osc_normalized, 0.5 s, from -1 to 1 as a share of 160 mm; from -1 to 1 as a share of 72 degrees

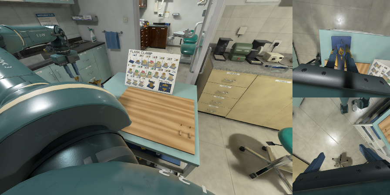R 384 -244 326, 0 0 -100, 0 100 0, 110. L 107 756 227, -1 -1 -100, 92 40 -1, 28. Base. Head 50 40. Camera 83 65 515, 49 59 -65, 77 -64 0

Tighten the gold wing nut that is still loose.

[0.000, 0.000, 0.000, 0.000, 0.000, 0.000, -1.00, -0.001, -0.003, -0.096, 0.000, 0.000, 0.000, 0.49, 0.000, 0.000, 0.000, 0.000, 0.000]
